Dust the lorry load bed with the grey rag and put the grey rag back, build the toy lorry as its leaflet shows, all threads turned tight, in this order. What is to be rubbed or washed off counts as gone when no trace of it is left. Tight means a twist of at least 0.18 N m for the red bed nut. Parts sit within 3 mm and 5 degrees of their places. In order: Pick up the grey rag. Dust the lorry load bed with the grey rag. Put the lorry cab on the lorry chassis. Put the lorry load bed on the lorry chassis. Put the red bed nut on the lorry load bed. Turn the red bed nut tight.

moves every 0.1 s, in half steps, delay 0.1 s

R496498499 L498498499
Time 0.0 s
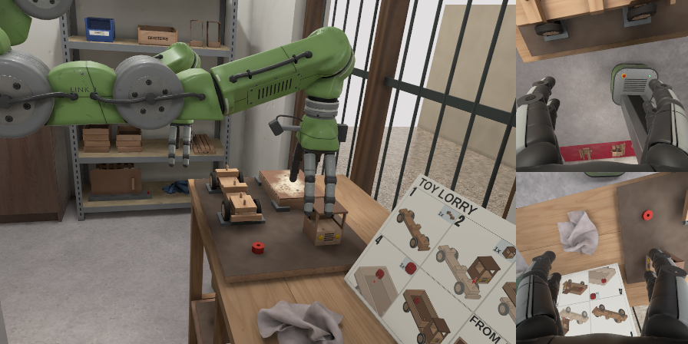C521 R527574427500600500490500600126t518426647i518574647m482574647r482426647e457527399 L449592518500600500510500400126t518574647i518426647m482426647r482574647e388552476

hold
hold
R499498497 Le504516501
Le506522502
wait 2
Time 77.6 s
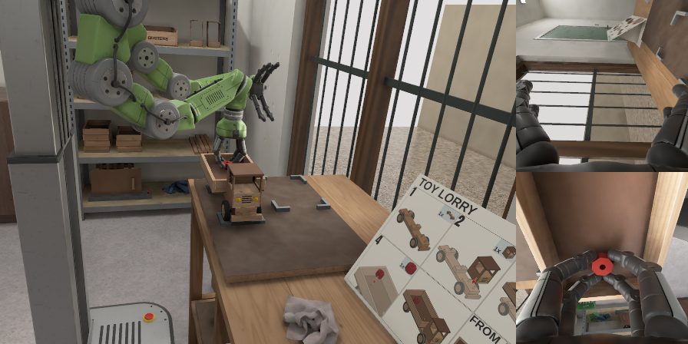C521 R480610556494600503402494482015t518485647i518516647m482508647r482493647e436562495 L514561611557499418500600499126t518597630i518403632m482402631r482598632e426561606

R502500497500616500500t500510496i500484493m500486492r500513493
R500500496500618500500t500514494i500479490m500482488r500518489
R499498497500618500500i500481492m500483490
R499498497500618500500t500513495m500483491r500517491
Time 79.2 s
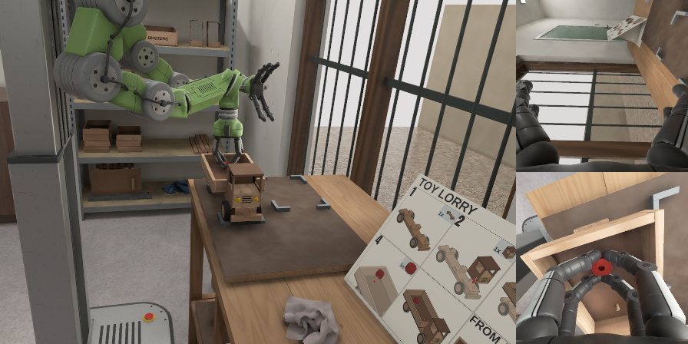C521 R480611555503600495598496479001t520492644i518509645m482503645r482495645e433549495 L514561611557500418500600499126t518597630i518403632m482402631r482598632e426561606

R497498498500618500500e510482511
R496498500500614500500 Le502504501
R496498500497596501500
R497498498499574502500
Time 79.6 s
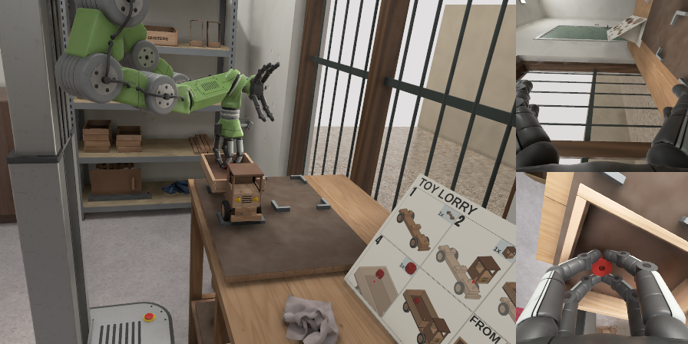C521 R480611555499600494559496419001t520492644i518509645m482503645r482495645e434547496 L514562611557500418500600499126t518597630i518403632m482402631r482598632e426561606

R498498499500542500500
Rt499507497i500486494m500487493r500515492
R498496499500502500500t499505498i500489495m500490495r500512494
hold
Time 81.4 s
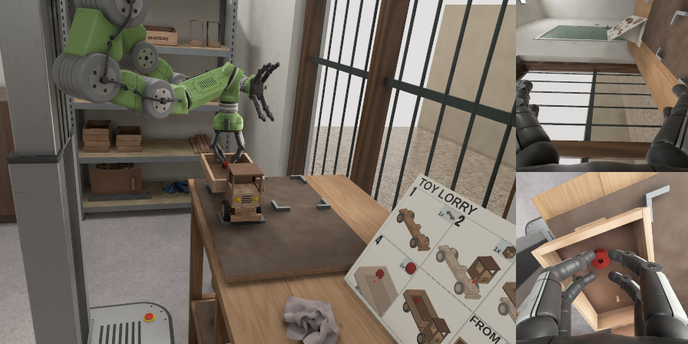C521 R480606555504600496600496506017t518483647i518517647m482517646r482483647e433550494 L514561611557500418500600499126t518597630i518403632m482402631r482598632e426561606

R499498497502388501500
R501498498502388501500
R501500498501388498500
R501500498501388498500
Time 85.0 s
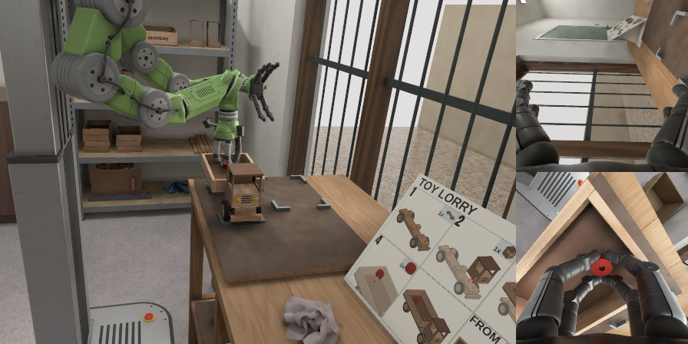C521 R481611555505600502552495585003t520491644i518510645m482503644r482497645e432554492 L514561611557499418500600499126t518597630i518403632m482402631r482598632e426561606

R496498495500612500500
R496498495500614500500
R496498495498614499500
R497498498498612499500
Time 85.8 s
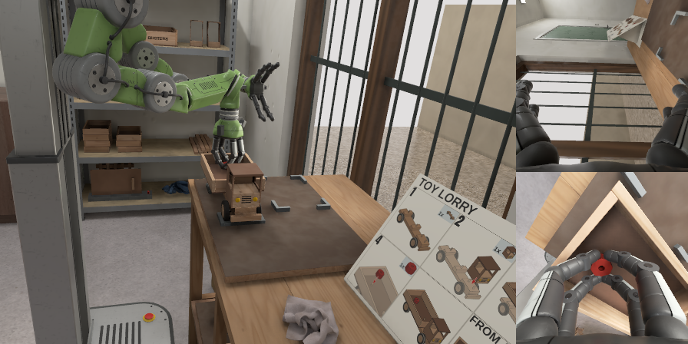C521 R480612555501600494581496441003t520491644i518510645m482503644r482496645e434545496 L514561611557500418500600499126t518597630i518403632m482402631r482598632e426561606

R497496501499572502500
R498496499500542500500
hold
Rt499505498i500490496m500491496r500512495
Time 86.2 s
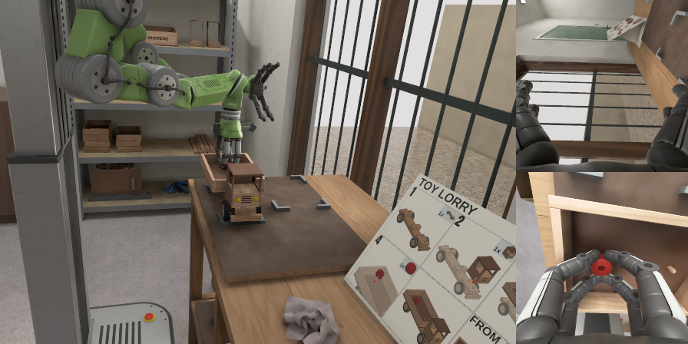C521 R480612555498600494540495408003t520491644i518510645m482503644r482496645e435542497 L514561611557500418500600499126t518597630i518403632m482402631r482598632e426561606

hold
hold
Ri500489496m500490495r500512494
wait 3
R498494496t499505498i500490496m500492496r500510495
R498492496t499500500i500496499m500500499r500501498
R498484499500496500500t499495501i500503500m500510501r500491500e502506501 Le502496501
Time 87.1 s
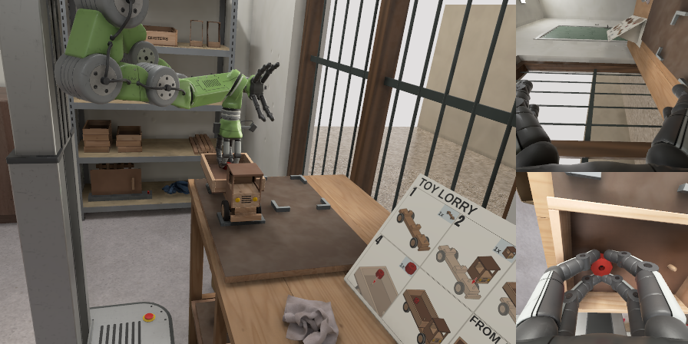C521 R480611555498600494539495408004t520490645i518510645m482503645r482496646e435542497 L514561611557500418500600499126t518597630i518403632m482402631r482598632e426561606

R498476499500488500500t499493502i500506501m500513502r500488501e501508503
R499474497500462500500t499493502i500506501m500513502r500488501e500518500 Le502498501
R499482494500432500500m500508501r500492501e498522499 Le502496501
R499490494500406500500t500499500i500502500m500503500r500497500e497522498 Le502494501
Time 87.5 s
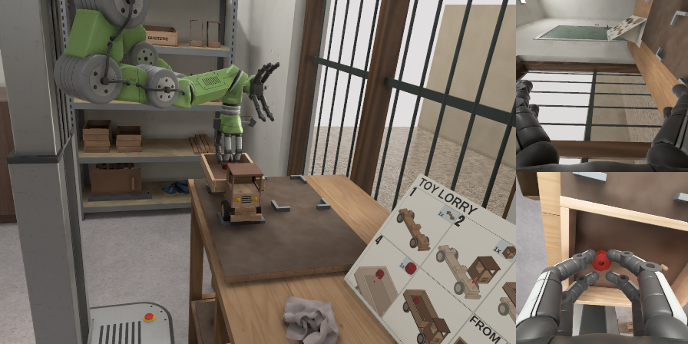C521 R480607555499600494550495414015t519484647i518515646m482514646r482486647e435544496 L514561611557500418500600499126t518597630i518403632m482402631r482598632e426561606

R500496496500388500500m500499500
R500500496500380500500t500501500m500499500r500501500
R500500496500378500500
R499500497500380500500
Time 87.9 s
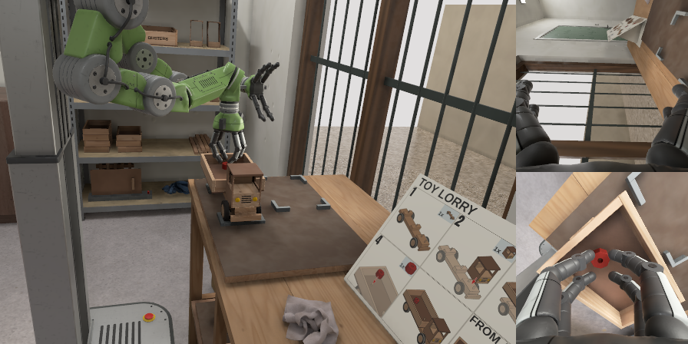C521 R480606555503600495596495473018t519483647i518517646m482517647r482483647e433548495 L514561611557500418500600499126t518597630i518403632m482402631r482598632e426560606

R499500497502380501500
R501500498502378501500
R501500498500378500500
R501498498500378500500
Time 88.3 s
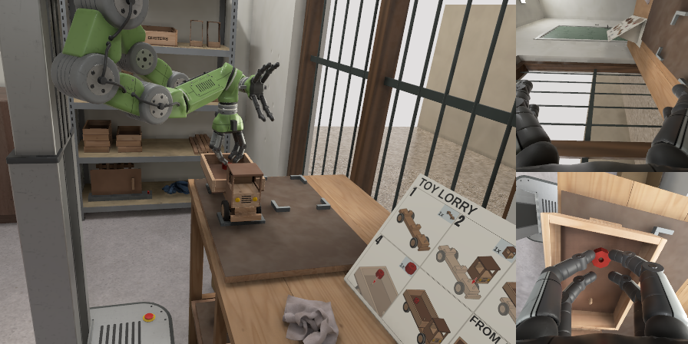C521 R480606555505600500582496558017t519483647i518517646m482517647r482483647e432553493 L514561611557500418500600499126t518597630i518403632m482402631r482598632e426560606

R500498500500378500500
R500498500503380499500
R500500500502380501500
R498500499500378500500e510520506 Le502498501
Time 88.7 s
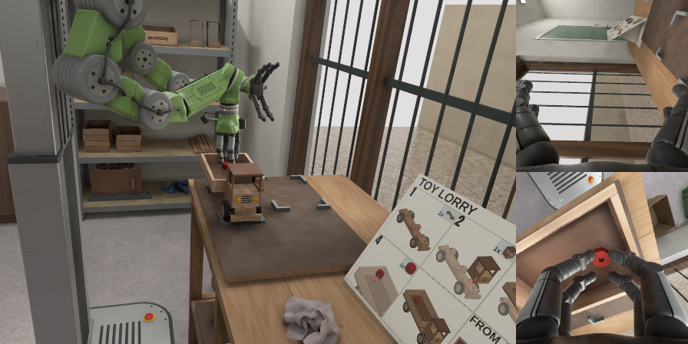C521 R481606555504600505507495600017t519483647i518517646m482517647r482483647e432556492 L514561611557500418500600499126t518597630i518403632m482402631r482598632e426560606

R498498499501378498500
R498498499500380500500
R497498501500380500500
R497500501502378501500
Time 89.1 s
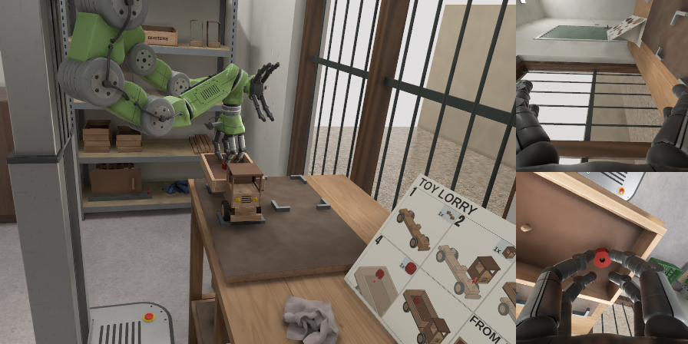C521 R481606556499600506427495568017t519483647i518517646m482517647r482483647e434559493 L514561611557500418500600499126t518597630i518403632m482402631r482598632e426560606

R497500498502378501500
R497498498501378498500
R497498498501380498500
R497498498500380500500
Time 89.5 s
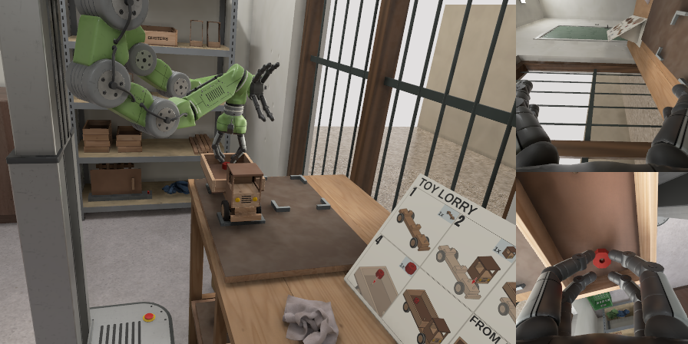C521 R480606556494600503401494486017t519483647i518517646m482517647r482483647e436561496 L514561611557500418500600499126t518597630i518403632m482402631r482598632e426560606

R497500498500382500500
R497506498502398501500
R498512496502422501500
R498518496500456500500
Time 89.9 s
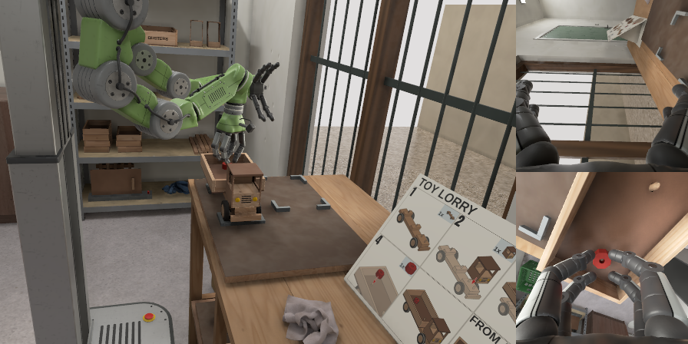C521 R480607556493600498444494417017t519483647i518517646m482517647r482483647e437563498 L514561611557500418500600499126t518597630i518403632m482402631r482598632e426560606

R498520496501482498500t500504500i500498501m500497500r500503500
R497516498501498498500t500506500i500496501m500495500r500505500
R498508499500506500500t500506500i500496500m500495500r500504500
R498502499500510500500t500506500i500494500m500494500r500504501
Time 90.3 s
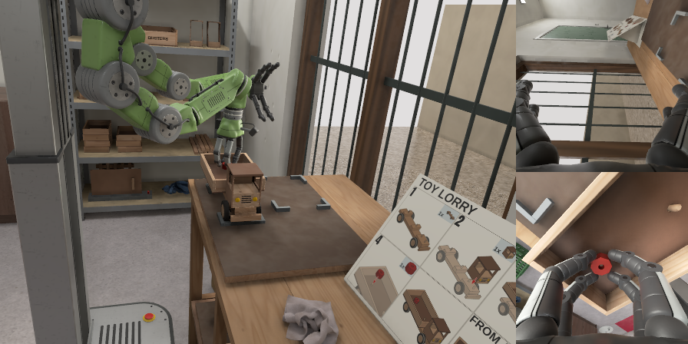C521 R480611555494600497462495408013t519486647i518516647m482515647r482487646e437565498 L514561611557500418500600499126t518597630i518403632m482402631r482598632e426560606

R498500499500516500500t500507499i500497499m500494499r500505500
R498500499500534500500t500507499i500499500m500494500r500505500
R499500497500556500500m500494500r500506500
R499500497500580500500t499503499i500498499m500496499r500502499
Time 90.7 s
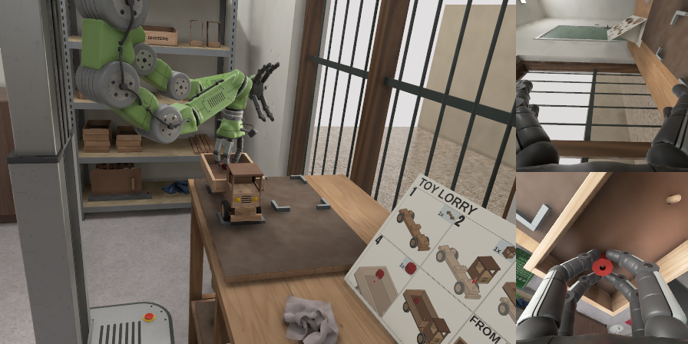C521 R480611556493600498449495414007t519491648i518514647m482510647r482492647e437565498 L514561611557500418500600499126t518597630i518403632m482402631r482598632e426560606

R498500496500600500500t499508497i500489496m500490496r500509496
R499500497500610500500t499513493i500481492m500483491r500516491
R501500498500612500500t499517492i500476490m500479489r500521489
R500498500500612500500
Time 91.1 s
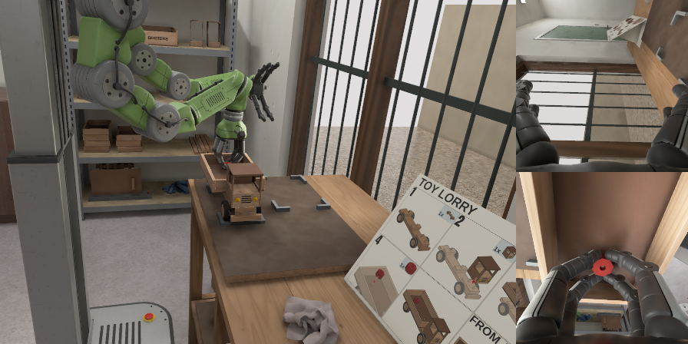C521 R480611556493600502407494465002t519493647i518511646m482508647r482494646e436563496 L514561611557500418500600499126t518597630i518403632m482402631r482598632e426560606

R500498500500612500500i500481491
R500498500500612500500
R501498498500612500500
R501498498500612500500e493496493 Le502498501
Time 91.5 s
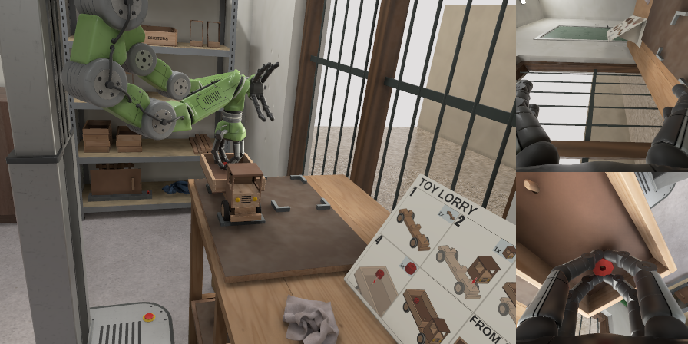C521 R480611555497600506411494544000t520496646i518510646m482505646r482496645e434561493 L514561611557500418500600499126t518597630i518403632m482402631r482598632e426560606

R501498498500612500500
R501498498500612500500
R499498497500612500500
R499498497498612499500
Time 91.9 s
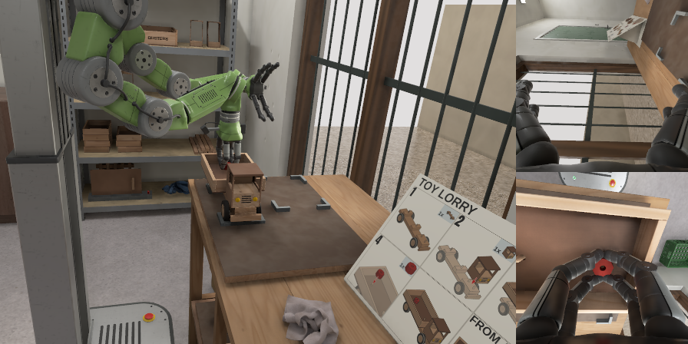C521 R481612555501600506472495596000t520496646i518510646m482505646r482496645e432560492 L514561611557500418500600499126t518597630i518403632m482402631r482598632e426560606

R498498496498612499500
R498498496500614500500
R498498496500612500500
R498498496500612500500
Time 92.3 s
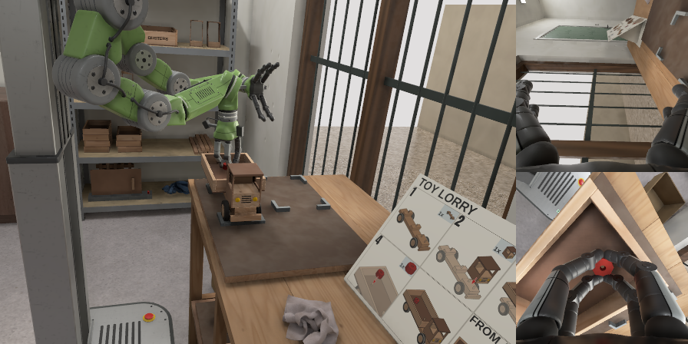C521 R480612555505600502551496586000t520496646i518510646m482505646r482496645e432556492 L514561611557499418500600499126t518597630i518403632m482402631r482598632e426560606

R499498494498610499500
R499498494498594499500
R499498494498572499500
R499498494500540500500
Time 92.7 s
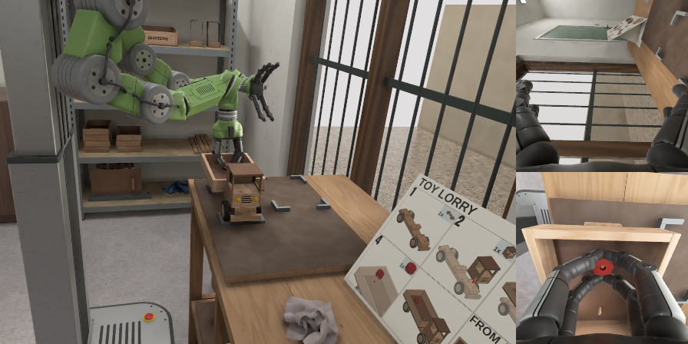C521 R480612555505600497596496526000t520496646i518510646m482505646r482496645e432552494 L514561611557499418500600499126t518597630i518403632m482402631r482598632e426560606

R499496494500514500500
hold
hold
R499498494498516499500
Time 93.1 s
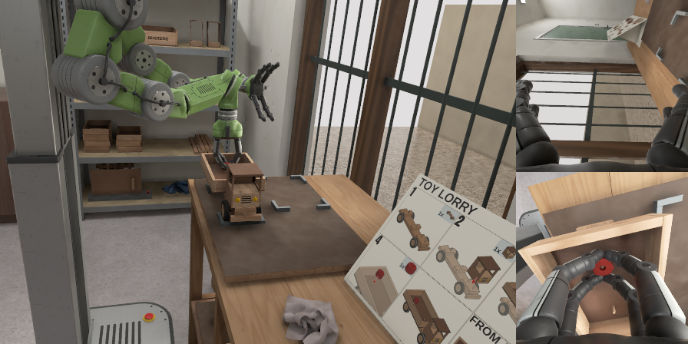C521 R480612555504600497600496508000t520496646i518510646m482505646r482496645e432551494 L514561611557500418500600499126t518597630i518403632m482402631r482598632e426560606

R499498494498532499500
R500498496500538500500
R500498496500538500500
R500498496500538500500
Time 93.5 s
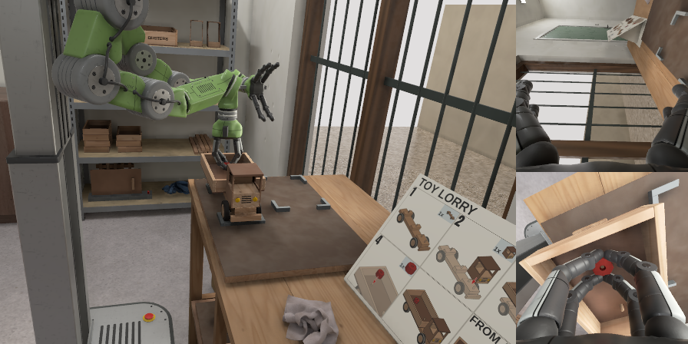C521 R480612555504600496599496490000t520496646i518510646m482505646r482496645e433550494 L514561611557499418500600499126t518597630i518403632m482402631r482598632e426560606

R499498494498536499500
R499498494497522501500
hold
R501496494500500500500
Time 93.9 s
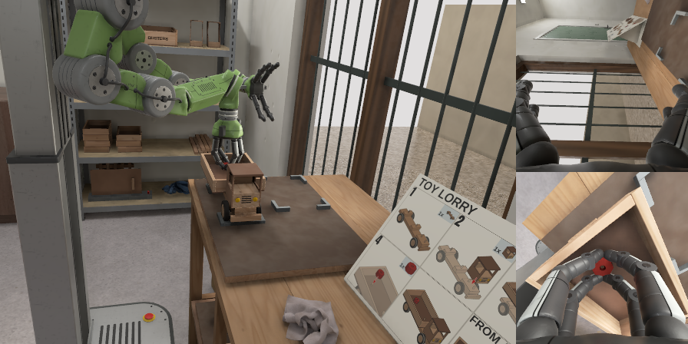C521 R480612555503600494594496466000t520496646i518510646m482505646r482496646e433548495 L514561611557499418500600499126t518597630i518403632m482402631r482598632e426560606

hold
R499498494
R499498494500502500500
R499498494500516500500
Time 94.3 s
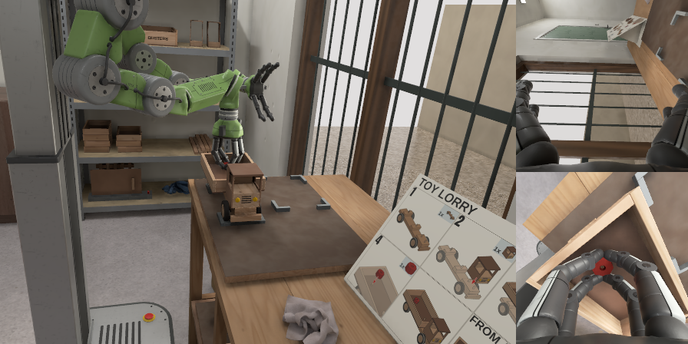C521 R480612555503600495594496466000t520496646i518510646m482505646r482496646e433548495 L514561611557499418500600499126t518597630i518403632m482402631r482598632e426560606

R500498496499530502500
R500498496497538501500
R499498494498540499500
R499498494500540500500
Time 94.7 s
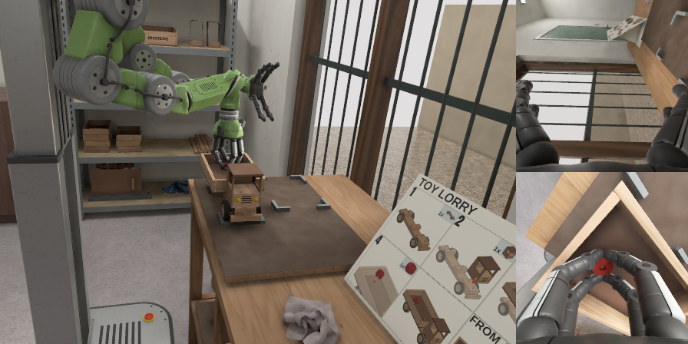C521 R480612555501600494586496449000t520496646i518510646m482505646r482496646e434547496 L514561611557500418500600499126t518597630i518403632m482402631r482598632e426560606

R499496494500540500500
R499496494499540502500
R499498497499536502500
R499498497500522500500
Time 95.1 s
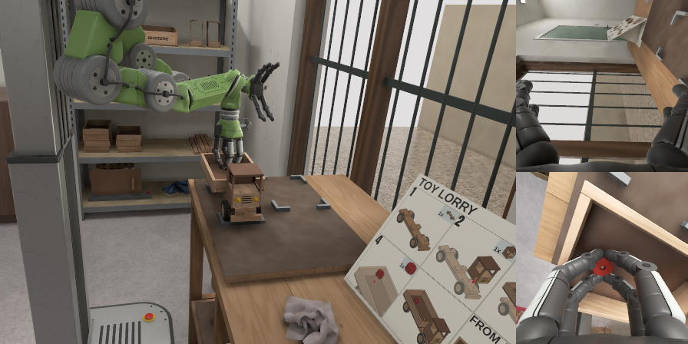C521 R480612555500600494567496426000t520496646i518510646m482505646r482496646e434545496 L514561611557500418500600499126t518597630i518403632m482402631r482598632e426560606

R499498494500508500500
hold
hold
R499496494t498511494i500483492m500485492r500515492
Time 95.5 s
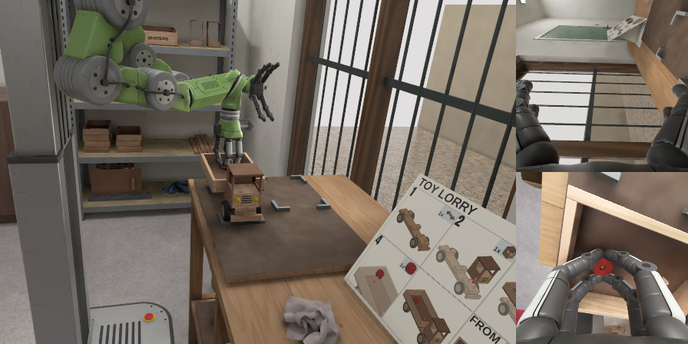C521 R480612555499600494559496419000t520496646i518510646m482505646r482496646e435544496 L514561611557499418500600499126t518597630i518403632m482402631r482598632e426560606

R499492494t499502497i500492496m500495496r500505496
R500486496500496500500t499492500i500503500m500507500r500492500
R499478497500488500500t499489501i500507501m500511501r500488501
R498474499500462500500t498489501i500508501m500513501r500488501
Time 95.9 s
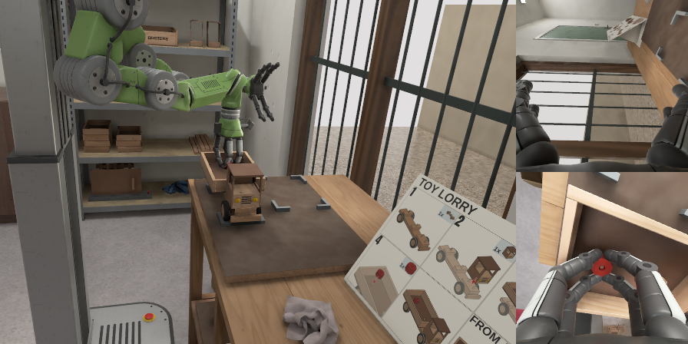C521 R480610555499600494561496421003t520491646i518511646m482507645r482492645e435544496 L514561611557500418500600499126t518597630i518403632m482402631r482598632e426560606

R498478496500434500500t498492500m500510501r500490501
R498490496500418500500t499497500i500502500m500504500r500497500
R499498497500414500500t500501500m500500501
R499500497500414500500i500499500m500498500r500502500
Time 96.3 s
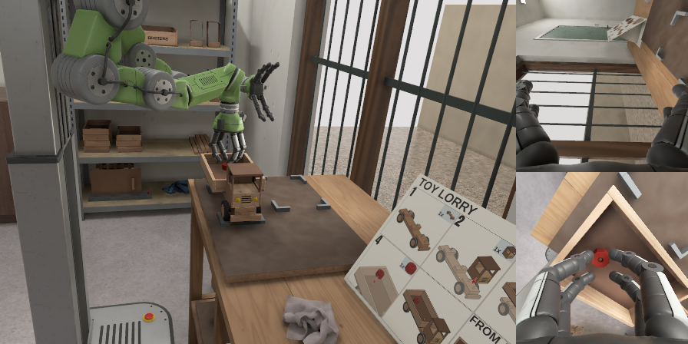C521 R480607555502600494591496458019t518482647i518517647m482518647r482482647e434544495 L514561611557499418500600499126t518597630i518403632m482402631r482598632e426560606

R500500496500412500500
R500500496500412500500
R499500497500414500500
R499506497500420500500
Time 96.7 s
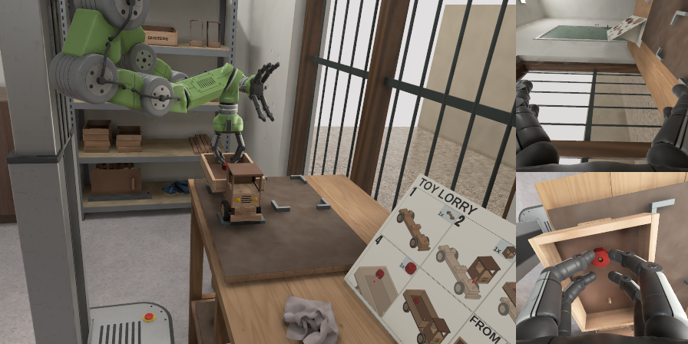C521 R480607555505600497596496528017t518484647i518516647m482517647r482483647e432548493 L514561611557500418500600499126t518597630i518403632m482402631r482598632e426560606

R499512497502430501500
R499518497502456501500
R498522499500482500500t500503500i500497500m500497500r500503500
R501514498t500501500i500495500m500495500r500505500
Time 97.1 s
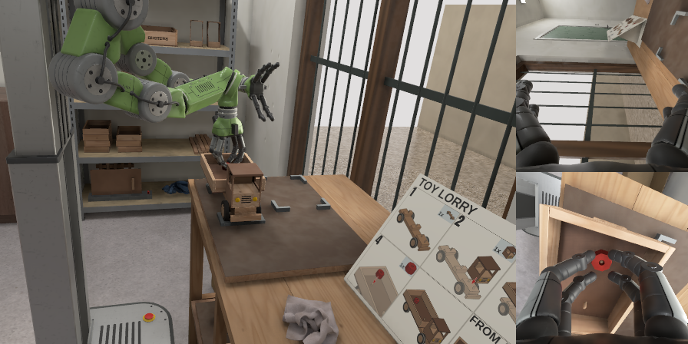C521 R480610555505600500581496558017t518483647i518517647m482516647r482483647e432551492 L514561611557500418500600499126t518597630i518403632m482402631r482598632e426560606

R499508497500504500500t500501500i500499500m500495500
R499502497501512498500m500495500r500505500
R500500496501516498500m500495500r500505500
R500498496500524500500m500495500r500505500
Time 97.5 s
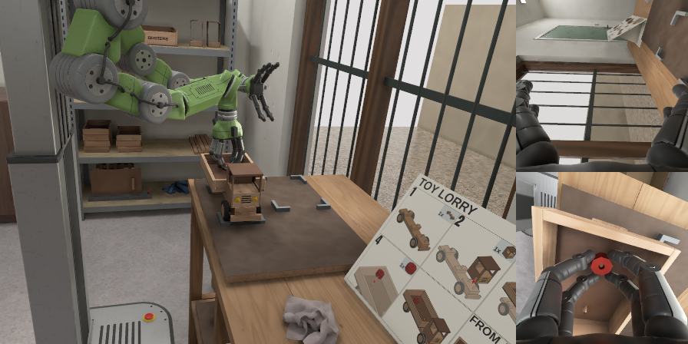C521 R480612555506600499584496554016t519483647i518516647m482511647r482489647e432552493 L514561611557500418500600499126t518597630i518403632m482402631r482598632e426560606

R499498497500534500500m500495500r500505500
R498500499500540500500t500503499i500498499m500499499r500501499
R497500498500540500500t500508497i500490496m500493496r500507496
R497498498500540500500t500513495i500483493m500486492r500514492
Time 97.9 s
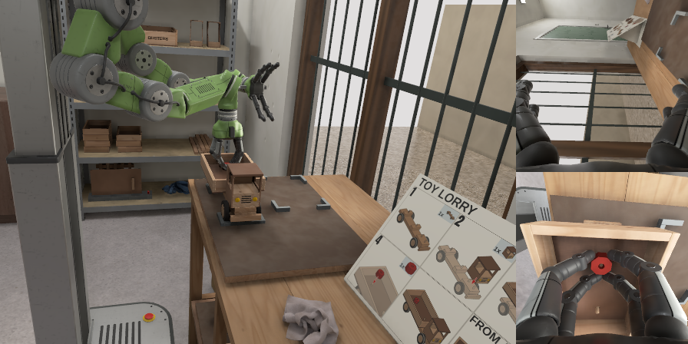C521 R480612555505600498595496532015t519484647i518515647m482507647r482493646e432550493 L514561611557500418500600499126t518597630i518403632m482402631r482598632e426560606

R498498496500540500500t500510496i500486495m500487494r500512494
R499498497500540500500
R498498496500536500500t499509496i500488495m500487494r500512494
R498498496500522500500i500489495m500488494r500511495
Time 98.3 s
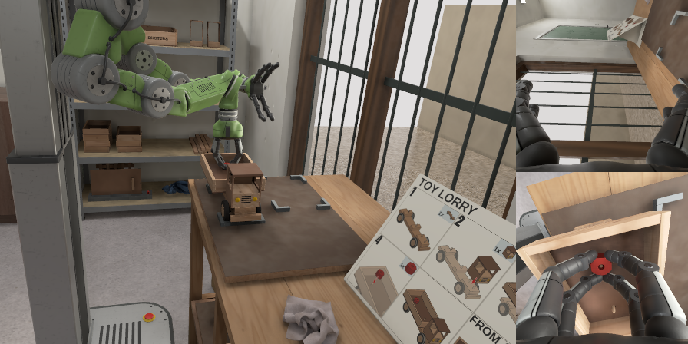C521 R480612555504600496600496504008t519487646i518511645m482506645r482494645e433549494 L514561611557499418500600499126t518597630i518403632m482402631r482598632e426560606

Rm500487494r500512495
Rt500511496i500487494m500485493r500514494
Rt500512495i500485493m500483492r500515492
R499498497501504498500t500513495i500484493m500482491r500516492
R499498497501518498500
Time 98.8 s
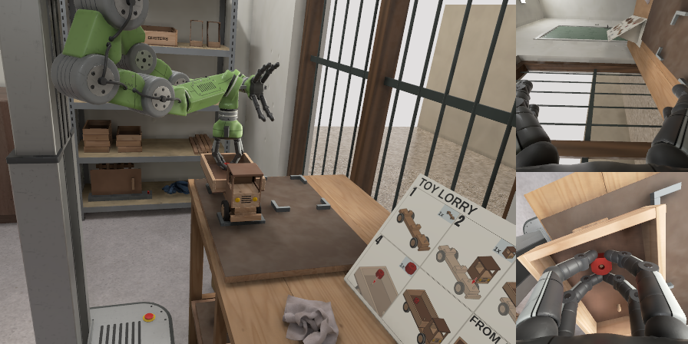C521 R480612555504600496600496497008t519487646i518511645m482506646r482495645e433548494 L514561611557500418500600499126t518597630i518403632m482402631r482598632e426560606

R498498496500532500500
R498498496500540500500
R499498497500542500500e506506506 Le502496501
R499498497500542500500
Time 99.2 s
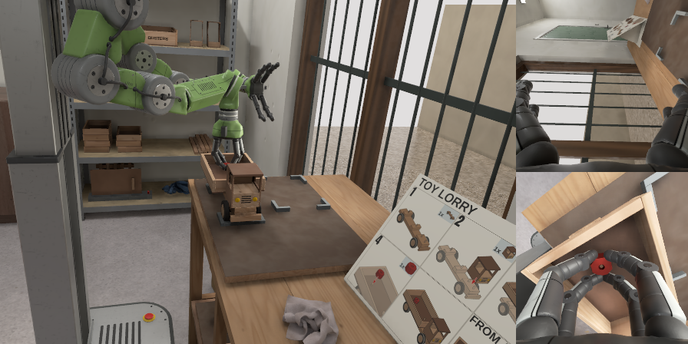C521 R480612555503600495597496475006t519487646i518510645m482506646r482496645e433547495 L514561611557500418500600499126t518597630i518403632m482402631r482598632e426560606

R497496498500540500500
R497496498500540500500t498511495i500485493m500480490r500517491
R497496498500540500500
R497496498500526500500
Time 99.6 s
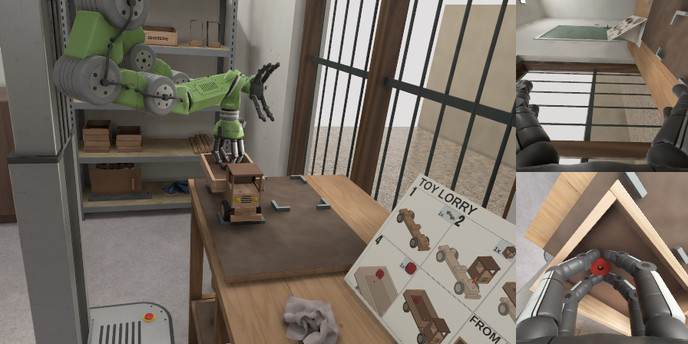C521 R480612555501600494586496449001t520490645i518507645m482506646r482496645e434547495 L514561611557500418500600499126t518597630i518403632m482402631r482598632e426560606

hold
hold
R497496498500494500500m500480490
R497496498500486500500t499506497i500491496m500487494r500510495
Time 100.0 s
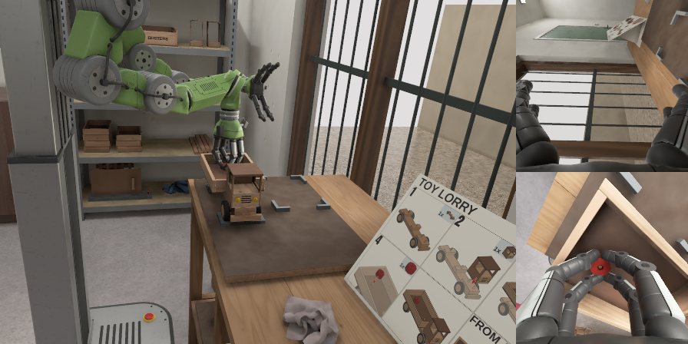C521 R480612555501600494583496444001t520490645i518507645m482506646r482496645e434547495 L514561611557500418500600499126t518597630i518403632m482402631r482598632e426560606

Rt499498499i500502499m500501498r500497499
R497492498499498502500t499492501i500510501m500511500r500487501
R497480498t499491502i500511502m500511501r500486502
R497466501500500500500t498491502i500511502r500485502e502498504 Le502496501
